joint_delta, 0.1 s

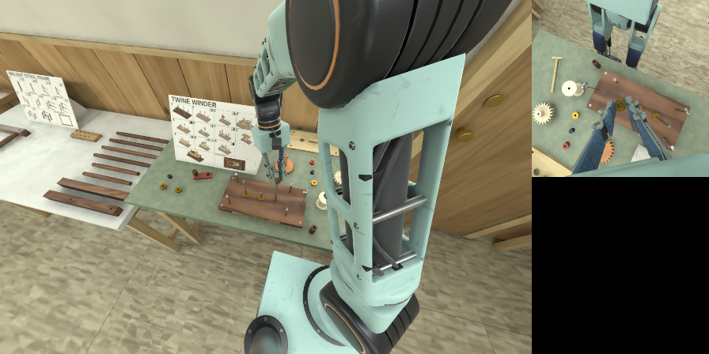R joints -51 24 -18 107 5 69 -11, 333 213 194, -24 -22 -95, -67 74 0, 23. Torso joints 386. Base. Camera -11 155 691, 55 16 -82, 27 -96 0

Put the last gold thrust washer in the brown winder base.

R505523506513507463496477
